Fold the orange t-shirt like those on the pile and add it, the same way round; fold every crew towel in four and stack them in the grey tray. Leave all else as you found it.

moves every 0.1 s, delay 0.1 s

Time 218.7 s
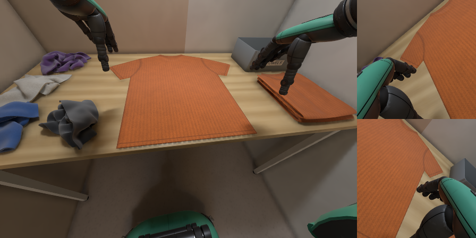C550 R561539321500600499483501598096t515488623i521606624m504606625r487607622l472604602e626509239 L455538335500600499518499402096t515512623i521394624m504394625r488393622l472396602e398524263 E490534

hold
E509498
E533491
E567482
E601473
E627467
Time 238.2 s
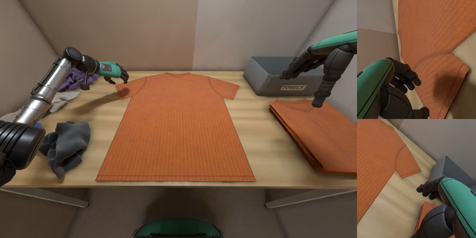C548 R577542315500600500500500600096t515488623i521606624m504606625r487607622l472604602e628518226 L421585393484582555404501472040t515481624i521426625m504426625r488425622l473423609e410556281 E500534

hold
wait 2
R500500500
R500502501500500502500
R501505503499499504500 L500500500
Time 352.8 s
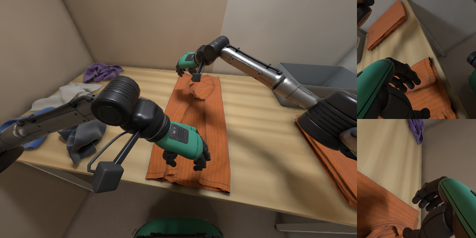C548 R511572384512587547412487546045t515517624i521577626m504576625r487577622l472579609e582545290 L504577279501600500400501508044t515483624i521424626m505423625r488423621l472421609e401555275 E500534

R513490480493504503500 L486490509500494500500
R515491479494504502500e519494492 L485490509500494500500
R517491478494504502500e521493490 L484490510500494501500
R519492477493504503500 L483491510500494501500
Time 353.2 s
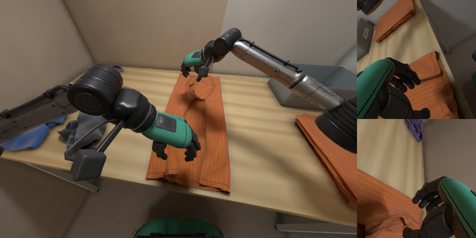C548 R517569375511591539416488552045t515517624i521577626m504576625r487577622l472579609e589544287 L499573282502600500400502499044t515483624i521424626m505423625r488423621l472421609e396552271 E500534

R520493475493504503500 L482492511500494500500
R522494474493504502500 L481492512500494500500
R524493473493504502500 L480492512500494500500
R525494472493504503500 L479493512500494501500
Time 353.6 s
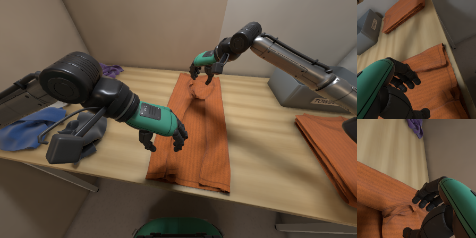C548 R525566364509595530419489558045t515517624i521577626m504576625r487577622l472579609e599542281 L491570287501600500400501491044t515483624i521424626m505423625r488423621l472421609e391549266 E500534

R527495471493504503500 L478494513500494501500
R528495470493504502500 L477494514500493501500
R530495469493504502500 L476494515500493500500
R532496468493504503500 L475495515500494500500
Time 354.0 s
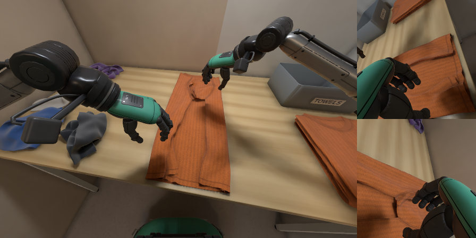C548 R535564354507597522423492563045t515517624i521577626m504576625r487577622l472579609e609542273 L483568292501600500402501483044t515483624i521424626m505423625r488423621l472421609e385546260 E500534

R534497467493504503500 L474495515500494500500
R535498466493504502500 L474496516500494501500
R535497466494504502500 L474497516500494501500
R534498467494503502500 L474498515500495501500
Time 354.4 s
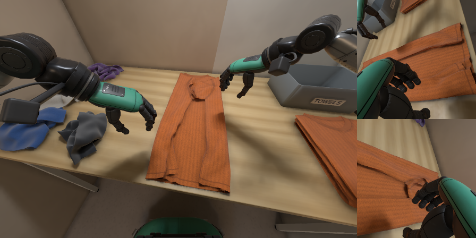C548 R550563338505599512428495569045t515517624i521577626m504576625r487577622l472579609e619540259 L471566299501600500404501473044t515483624i521424626m505423625r488423621l472421609e381544253 E500534

R532498469494503502500 L476498514500495500500
R529499472494503502500 L478498513500496500500
R525499475495503502500 L481499512500496500500
R522499479496502502500 L483499510500497501500
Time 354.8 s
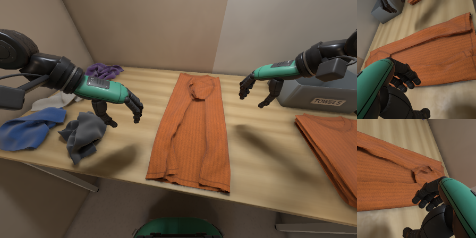C548 R561562327502600505431498572045t515517624i521577626m504576625r487577622l472579609e627536243 L463565304501600500406501467044t515483624i521424626m505423625r488423621l472421609e378541247 E500534

R518500483497501501500 L487499508500497501500
R515500487498501501500 L490499506
R510500491498501500500 L493500504500499500500
R506499494 L495500503500499500500
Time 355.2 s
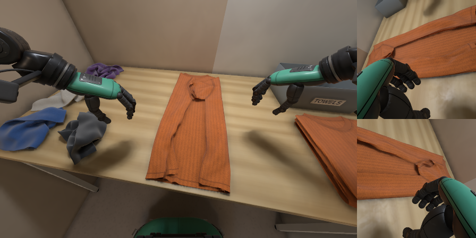C548 R570562319500600501433499574045t515517624i521577626m504576625r487577622l472579609e629532232 L457565308500600500407500463044t515483624i521424626m505423625r488423621l472421609e377540245 E500534

R503500497499500500500
hold
hold
hold
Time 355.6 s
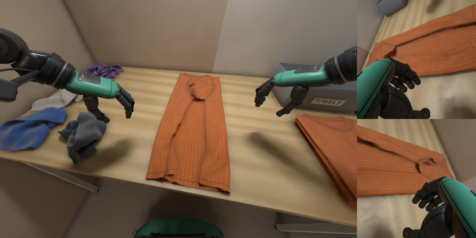C548 R571562318500600500433500574045t515517624i521577626m504576625r487577622l472579609e629531230 L456565309500600500407500463044t515483624i521424626m505423625r488423621l472421609e377540245 E500534

E507498
E526493
E555486
R500499500 E588478
E619470
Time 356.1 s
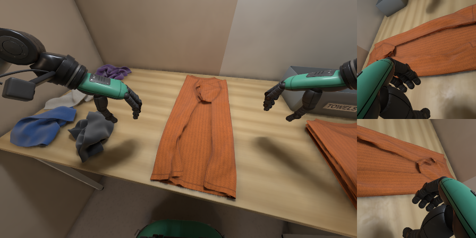C547 R575563314500600500436500577045t515517624i521577626m504576625r487577622l472579609e630531224 L460565311500600500406500467044t515483624i521424626m505423625r488423621l472421609e378541250 E503534

E642464
E657460
E661459
E656461
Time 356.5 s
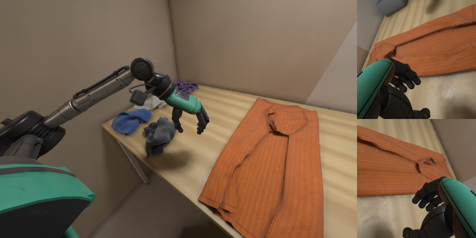C536 R610567261500600500486500599045t515517624i521577626m504576625r487577622l472579609e608536156 L510569319500600500402500522044t515483624i521424626m505423625r488423621l472421609e408545310 E535526

E640465
E615471
E582479
hold
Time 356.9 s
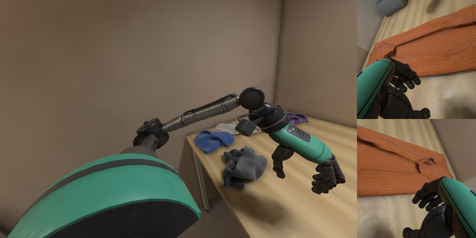C522 R610572198500600500541500591045t515517624i521577626m504576625r487577622l472579609e554541109 L556575300500600500429500570044t515483624i521424626m505423625r488423621l472421609e466550346 E567518

hold
hold
hold
hold
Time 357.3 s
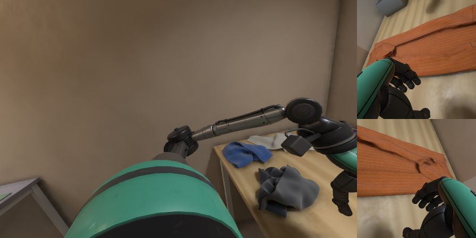C516 R601575175500600500560500580045t515517624i521577626m504576625r487577622l472579609e526544101 L570577286500600500446500584044t515483624i521424626m505423625r488423621l472421609e493553351 E579514

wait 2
E499500
E488500
E470500
E446500
E421500
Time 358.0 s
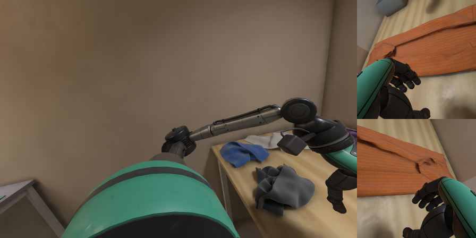C517 R603575178500600500557500582045t515517624i521577626m504576625r487577622l472579609e531543101 L568577288500600500443500582044t515483624i521424626m505423625r488423621l472421609e488553351 E577514

E397500
E375500
E355500
E339500
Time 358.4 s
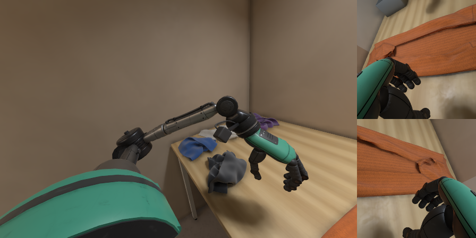C521 R614573220500600500522500597045t515517624i521577626m504576625r487577622l472579609e575542122 L541575309500600500416500555044t515483624i521424626m505423625r488423621l472421609e443551337 E556514

E326500
E316500
E311500
E309500
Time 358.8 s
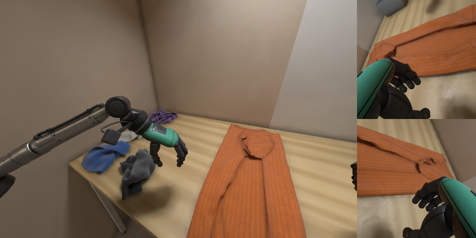C527 R592570293500600500455500589045t515517624i521577626m504576625r487577622l472579609e625539193 L479573315500600500401500489044t515483624i521424626m505423625r488423621l472421609e386548274 E516514

E312500
E318500
E329500
E343500
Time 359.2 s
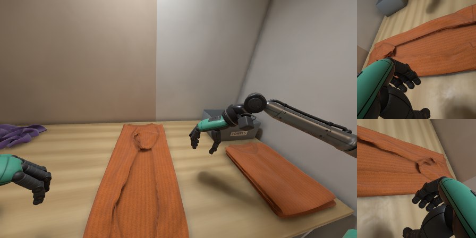C526 R530570335500600500409500541045t515517624i521577626m504576625r487577622l472579609e618539278 L428573281500600500429500429044t515483624i521424626m505423625r488423621l472421609e381548191 E476514

E361500
E381500
E404500
E429500
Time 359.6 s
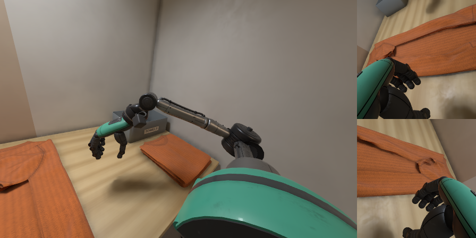C519 R452573327500600500404500472045t515517624i521577626m504576625r487577622l472579609e556542342 L410576220500600500493500400044t515483624i521424626m505423625r488423621l472421609e433551121 E435514

E456500
hold
hold
hold
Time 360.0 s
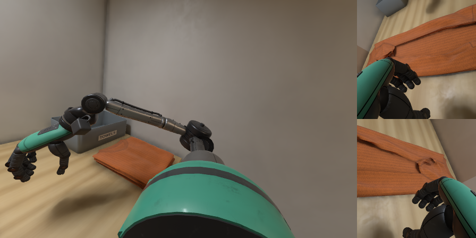C516 R429574313500600500414500449045t515517624i521577626m504576625r487577622l472579609e527543352 L414577198500600500517500401044t515483624i521424626m505423625r488423621l472421609e461552108 E421514

hold
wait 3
E509503
E530508
E561516
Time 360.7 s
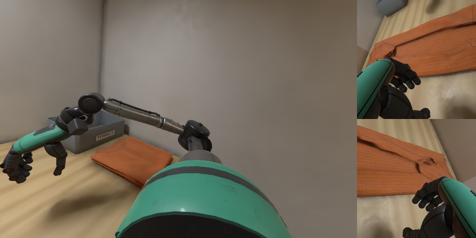C516 R428574312500600500414500448045t515517624i521577626m504576625r487577622l472579609e525543352 L415577197500600500519500402044t515483624i521424626m505423625r488423621l472421609e462552107 E421514

E595524
E624531
E646537
E659540
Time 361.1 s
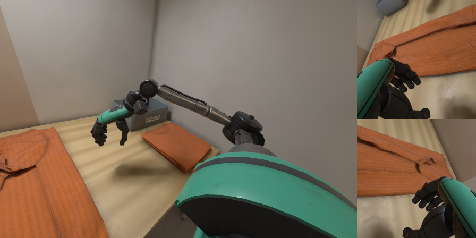C527 R467570334500600500401500486045t515517624i521577626m504576625r487577622l472579609e572539333 L409573234500600500479500402044t515483624i521424626m505423625r488423621l472421609e418548132 E443520

E661541
E653539
E635534
E609527
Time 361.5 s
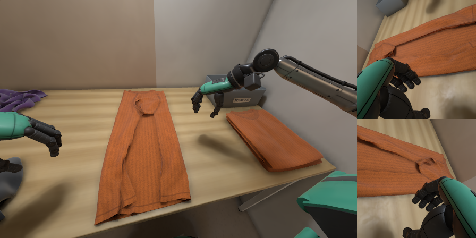C542 R539564334500600500413500549045t515517624i521577626m504576625r487577622l472579609e622533270 L432567289500600500424500435044t515483624i521424626m505423625r488423621l472421609e378542204 E481530

E575519
hold
hold
hold
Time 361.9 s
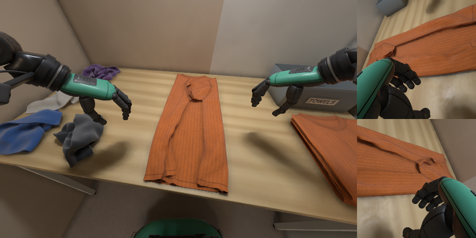C547 R569562319500600500431500573045t515517624i521577626m504576625r487577622l472579609e629531233 L454565308500600500408500461044t515483624i521424626m505423625r488423621l472421609e377540242 E499534

hold
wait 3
B498500499
B489501496
B476504490
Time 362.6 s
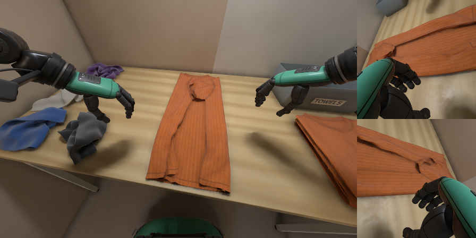C548 R571562318500600500433500574045t515517624i521577626m504576625r487577622l472579609e629531230 L456565309500600500407500463044t515483624i521424626m505423625r488423621l472421609e377540245 E500534

B462506484
B451508479
B442509476
B437510474
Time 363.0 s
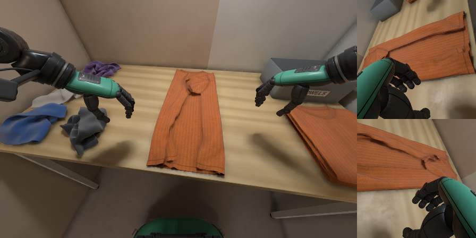C548 R571562318500600500433500574045t515517624i521577626m504576625r487577622l472579609e629531230 L456565309500600500407500463044t515483624i521424626m505423625r488423621l472421609e377540244 E500534

B435511473
B436511473
B441510475
B449508479
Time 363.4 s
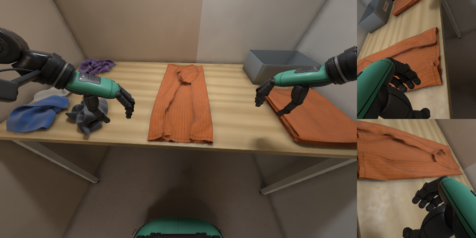C548 R571562318500600500433500574045t515517624i521577626m504576625r487577622l472579609e629531231 L456565309500600500407500463044t515483624i521424626m505423625r488423621l472421609e377540245 E500534

B459506483
B472504488
B486502494
hold
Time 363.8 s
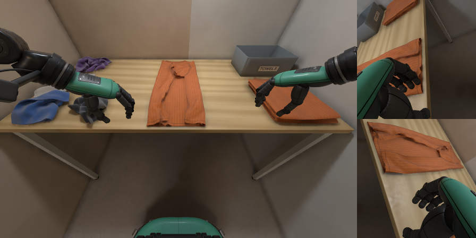C548 R571562318500600500433500574045t515517624i521577626m504576625r487577622l472579609e629531231 L456565309500600500407500463044t515483624i521424626m505423625r488423621l472421609e377541246 E500534

hold
hold
hold
hold
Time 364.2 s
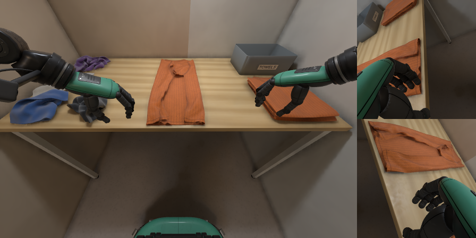C548 R571562318500600500433500574045t515517624i521577626m504576625r487577622l472579609e629531230 L456565309500600500407500463044t515483624i521424626m505423625r488423621l472421609e377540244 E500534

hold
hold
hold
hold
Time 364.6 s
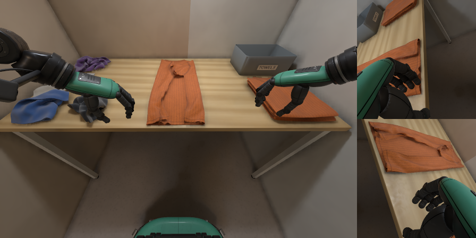C548 R571562318500600500433500574045t515517624i521577626m504576625r487577622l472579609e629531231 L456565309500600500407500463044t515483624i521424626m505423625r488423621l472421609e377540245 E500534

hold
R496502501t500502500i500499500m500499500r500499500l500499500 L501501502500498500500t500498500i500502500r500501500l500501500
R490504504500501500500 L503504505500496500500t500493499i500504499m500502499
R481509507500502500500t500501500i500499500 L507508510500493500500t500499500i500501500m499501500
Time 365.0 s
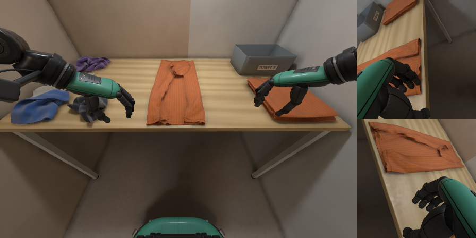C548 R570563318500600500433500574044t515517624i521577626m504576625r487577622l472578609e629531231 L456565309500600500408500462043t515482624i521424626m505423625r488423621l472421609e377540245 E500534

R473513510501503500500 L510512514501490499500
R465517513501504501500 L512516518501487499500
R460519515501504501500 L514517519501486499500
R458521515501504501500 L515518521501485499500
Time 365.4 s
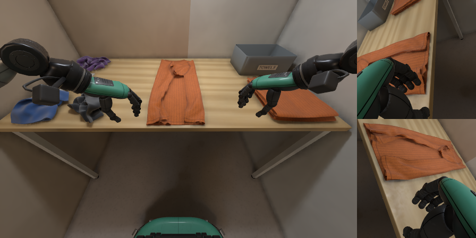C548 R558569323500600500436499577042t515518624i521576626m504575625r487576622l472578609e628535239 L460571315501600500415501448041t515481624i521425625m504424625r488424621l472422609e379543249 E500534

R459521515501505500500 L515518521501484499500
R459520515501505500500 L515518521501484500500
R459520515501505501500 L515518521501484500500
R458520515501504501500e478515533 L515518521501484499500
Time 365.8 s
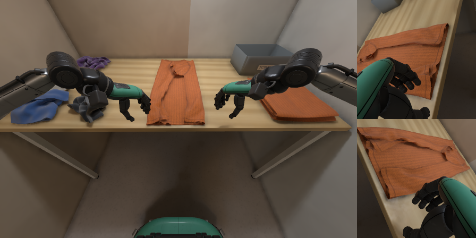C548 R541577329499600501442499581042t515518624i521576626m504575625r487576622l472578609e622543254 L467578324501600501428501430041t515481624i521425625m504424625r488424621l472422609e383548255 E500534

R459520515501504501500 L515518521502484499500
R462518514502504500500 L513516519502486499500
R468517512501504500500 L512515516501488500500
R477511509501503500500 L508510512501491500500
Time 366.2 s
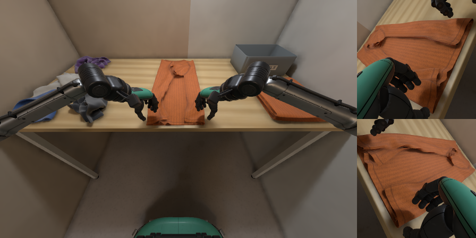C548 R525585335499600502446497584042t515518624i521576626m504575625r487576622l472578609e612550267 L472585332502600502444503417041t515481624i521425625m504424625r488424621l472422609e389553262 E500534

R486506505 L505506507501494500500
R494502502 L502502503
R498501500
hold
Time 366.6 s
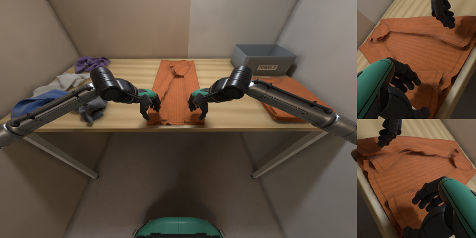C548 R520588337499600503448497585042t515518624i521576626m504575625r487576622l472578609e606553272 L474588335502600503450503413041t515481624i521425625m504424625r488424621l472422609e392556265 E500534

hold
R500501499t500498500i500502500m500502500r500502500l500502500 L500502499t500503500i500498500m500498500r500498500l500498500
R500504499 L500504499
R500507499 L501507499t500502500
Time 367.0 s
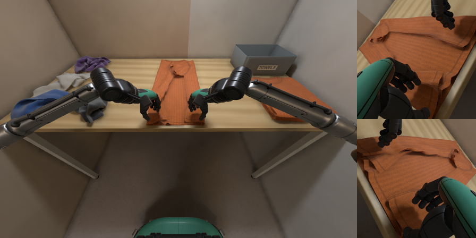C548 R520588337499600503448497585044t515517624i521577626m504576625r487577622l472579610e606553272 L474588335502600503450504413043t515482624i521424625m504423625r488423621l472421609e392556265 E500534

R500509500 L501509499i500499500
R500510500 L501511498
R499510500 L501511498
R499508499 L501508499
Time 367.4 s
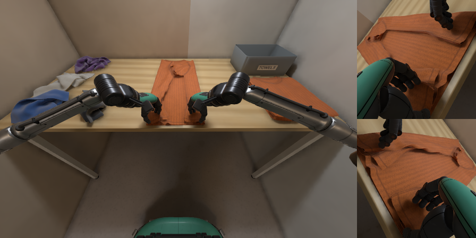C548 R519592337499600503448497585046t515516624i521577626m504577625r487578622l472580610e606554272 L475592335501600503450503413046t515484624i521423625m503422625r488422621l472420609e392557264 E500534

R500506499 L500505500
L500503500
hold
hold
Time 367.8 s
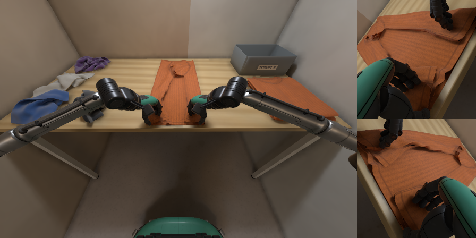C548 R519594336499600503448497585046t515516624i521577626m504577625r487578622l472580610e606555271 L475594335502600503450504413046t515484624i521423625m504422625r488422621l472420609e392558264 E500534

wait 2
R500503500 L500502499
R500506500 L500505499
R500507500 L500507500
R500506500 L500507501
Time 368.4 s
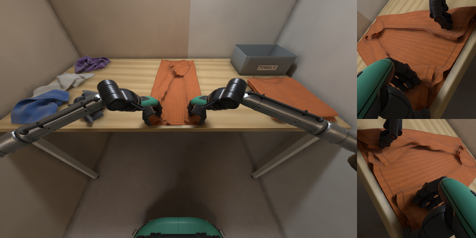C548 R519596337499600503448497585046t515516624i521577626m504577625r487578622l472580610e606556271 L475596334502600503450504413046t515484624i521423625m504422625r488422621l472420609e392559264 E500534

R500504500 L500505500
hold
R500502500500500500500 Lm501500500
hold
hold
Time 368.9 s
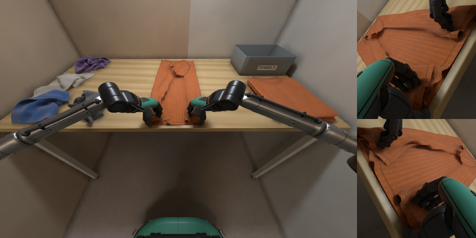C548 R519597337498600503448496585046t515516624i521577625m504577625r487578622l472580610e606557271 L475597335502600504450505413045t515484624i521423625m504423625r488422621l472420609e392559264 E500534

Rt500503500i500497500m500498500r500497500l500499500 L500502500t500497500i500502500m500502500r500503500l500503500
R499502501t500506500i500495500m500495500r500495500l500496500 L500502501t500495500i500505500m500504500r500505500l500505500
R499502502i500495500r500495500 L501502502
R499502502t500505500i500495500m500495500r500495500l500496500 Lt500496500i500505500m500504500r500505500l500505500
Rt500504500i500495500m500496500r500495500l500496500 L500503501t500496500i500505500m500504500r500505500l500505500
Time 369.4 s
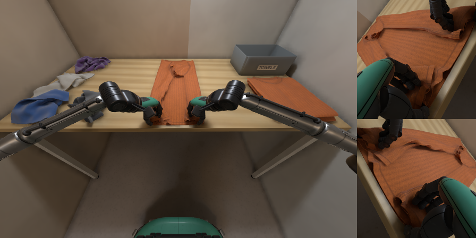C548 R519597337498600504448496585037t515521624i521574626m504573625r487573622l472576610e606557271 L475597335502600504450505413037t515479624i521427625m504426625r488427621l472425609e392559264 E500534

R500502501t500504500i500494500m500496500r500495500l500496500 L500503501i500505500m500504500r500505500l500505500
R499502501t500504500i500494500m500496500r500495500l500496500 L501503501t500496500i500505500m500504500r500505500l500505500
R499502501t500505500i500494500m500496501r500495500l500495500 L500503501t500496500i500505500m500504500r500505500l500505500
R499502501t500505500i500493500m500496501r500495500l500495500 L500503501t500496500i500506500m500504500r500505500l500505500
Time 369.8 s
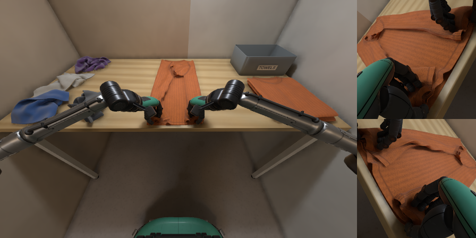C548 R519597338498600504448496585028t515526625i521568626m504569625r487567622l472571610e605557272 L476597336502600504450505413029t515475624i521431626m504431625r488433621l472431609e393559264 E500534

Rt500505500i500493500m500495500r500495500l500495500 L500503501t500496500i500506500m500504500r500505500l500506500
R499503501t500505500i500492500m500494500r500495500l500494500 L501503501t500496500i500506500m500504501r500505500l500506500
R499503501t500505500i500492499m500494500r500495500l500494500 Lt500496500i500507499m500504500r500505500l500506500
R499503501t499505500i500491499m500494500r500495500l501494500 L500503501t500496500i500507499m500505500r500505500l501506500
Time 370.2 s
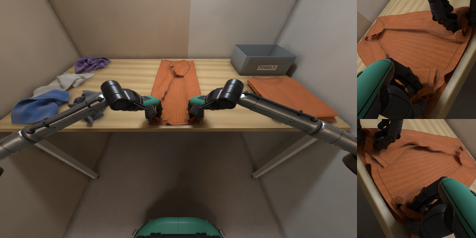C548 R518597339498600504448496585016t516531625i521562627m504563626r487560622l472564610e605557272 L476596337502600504450505413020t515471624i521435626m504435625r488439621l472438609e393560265 E500534

R500503501t499505500i500491499m500494500r500495500l501494500 L500503501t500495500i500507500m500505500r500505500l501506500
R500503501t500506500m500494500r500495500l500494500 L501503501t500495500m500505500r500505500l500506500
R500503501t500506500i500492499m500494500r500494500l500494500 Lt500495500i500506500m500505500r500505500l500506500
Rt500507499i500492498m500494499r500494500l500494500 L500504500t500494500i500508499m500505500r500505500l500506500
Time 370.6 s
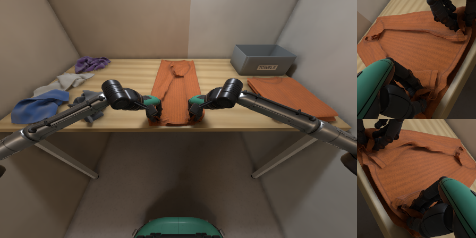C548 R518597339498600504448496585004t515536625i521555626m504556626r487554622l472556610e604557273 L476596337502600504450505413010t515466625i521441626m504441625r488446622l472446609e394560266 E500534

Rt500509499i500492498m500494499r500494500l500494500 Lt500494500i500508499m500505500r500505500
R500503499t500505499i499496499m500494500 Lt500493500i500503499m500505500r500505500
Rt500513496i499493497m500497498l500497499 Lt500492500m500506500
Rt502530487i498483493m501492495 Lt500493499m500506499
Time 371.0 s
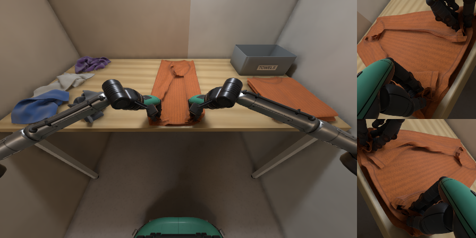C548 R518596340498600504448496585002t515536626i521553626m503553627r487549623l472550610e604557273 L476596338502600504450505413003t515463626i521444626m504446626r487451622l473451609e394560266 E500534

Rt505545476i497475488m501488493 Lt500496498m500507499
Rt506548471i495472486m501486493 Lt501479492i499511496m500506497
Ri492474487 Lt504463482i498520492m501509494
Ri495472485 Lt506453472i498526488m501512492
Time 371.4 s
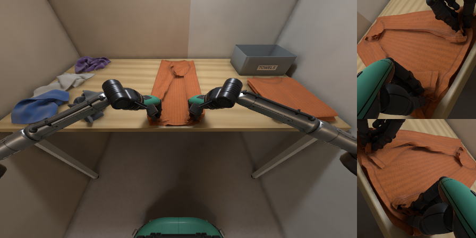C548 R518597339498600504448496585000t515538626i523553626m501552625r487549623l472549609e604557273 L476596337502600504450505413000t515461625i521445626m504449627r487452622l473451609e394560266 E500534

Ri496471485 Li496524488
Li494521489
Lt508456473i496523488
R501500500 L498500501e498496501
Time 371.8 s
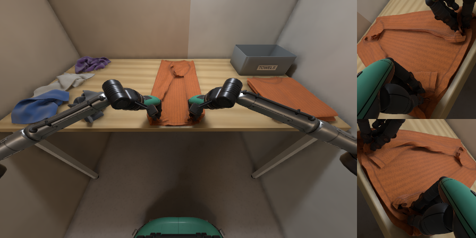C548 R518596339498600504448496585000t515538625i522553627m501552625r487549623l472549609e604557273 L477596337502600504450504413000t513457624i522448625m502448626r487452622l473451609e394560266 E500534

R502496500e502495501 L498496501
R502490501e502492502 L497491501
R502484500 L498484500
R502481499 L498481499
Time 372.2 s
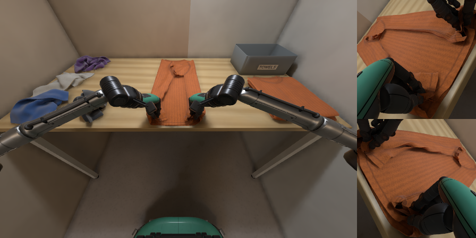C548 R518594339498600503448497585000t515538625i522553627m501552625r487549623l472549609e605555273 L476594337502600503450504413000t513457624i522447626m501448626r487453622l473451609e394558266 E500534

R502481499 L498481499
R501484500 L498485500
R501488500 L498489500
L499494499
